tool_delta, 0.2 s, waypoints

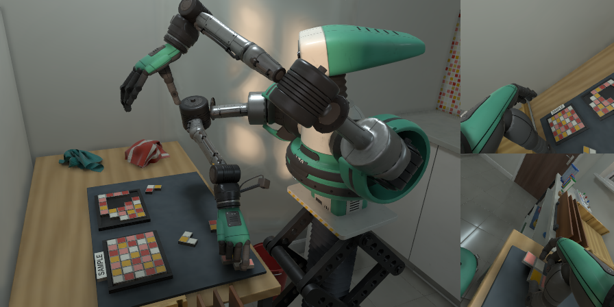R 34 621 761, -1 100 0, 24 1 -97, 27, tips 16 19 107, 16 76 108, 7 45 64, -10 41 57, -22 41 51. L -176 241 854, 0 100 0, 92 0 38, 96, tips 15 12 123, 21 -106 124, 4 -106 125, -13 -107 122, -28 -104 102. Base. Camera 648, 1 39 92, 100 -2 0

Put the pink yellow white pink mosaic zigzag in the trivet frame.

R485476490500504509485t500509497i502489496m500500499r499500499l500500499 L500500501500500500500 B500500500
